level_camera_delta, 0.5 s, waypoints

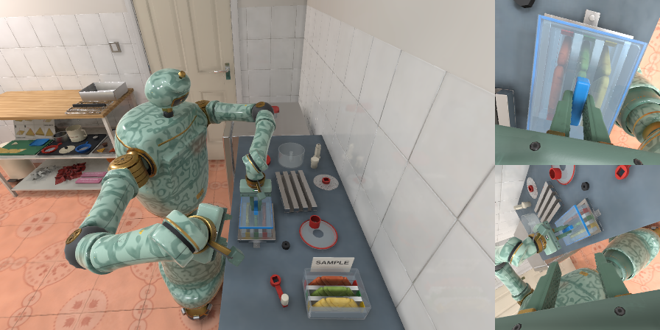R -75 483 396, 25 71 66, -27 71 -65, 46. L 7 697 671, 0 100 -1, -100 0 3, 15. Base. Camera 790, -2 59 80, 100 4 0

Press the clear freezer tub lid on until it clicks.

R502501499501500501500 L500493500501500499486 B500500500
